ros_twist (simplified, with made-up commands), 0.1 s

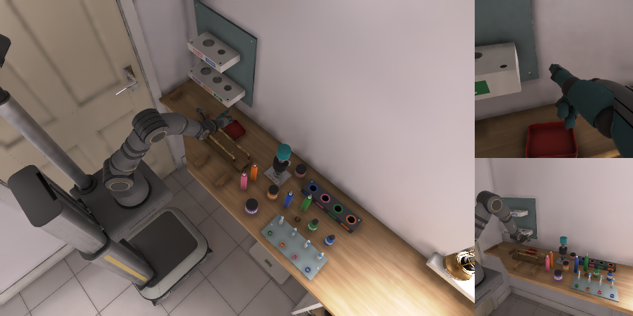R 568 34 151, 39 61 -69, 82 -57 -4, 0, tips 54 80 67, 19 51 76, 4 52 80. Base. Camera 24 -636 1223, 36 37 -86, 72 -69 1

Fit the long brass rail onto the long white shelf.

twist: {linear: {x: 0.000, y: -0.052, z: -0.058}, angular: {x: -0.49, y: -0.05, z: 0.44}}
gripper: {position: 0.000}
thumb: {thumb_x: 0.000, thumb_y: 0.000, thumb_z: 0.000}
index: {index_x: 0.000, index_y: 0.000, index_z: 0.000}
middle: {middle_x: 0.000, middle_y: 0.000, middle_z: 0.000}
cmd_vel: {linear: {x: 0.000, y: 0.000}, angular: {z: 0.00}}
